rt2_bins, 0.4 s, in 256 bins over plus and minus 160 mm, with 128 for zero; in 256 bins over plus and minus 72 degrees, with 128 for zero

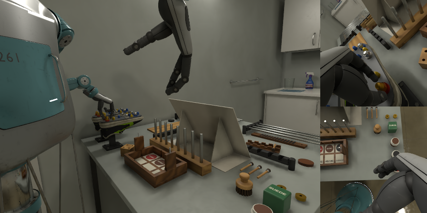R 413 -6 424, -72 23 -66, 69 19 -69, 96, tips 15 -12 123, 21 106 124, 4 106 125. L 57 535 190, -1 0 -100, -78 -63 1, 12, tips 15 -28 125, 15 -66 126, 6 -44 74. Base. Camera 482 -394 416, -13 97 -18, 99 13 -4

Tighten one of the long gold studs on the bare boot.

0 128 128 128 128 128 128 0 128 128 128 128 128 128 128 128 128 128 127 127 128 128 212 223 128 128 128 128 128 128 128 128 128 128 128 128
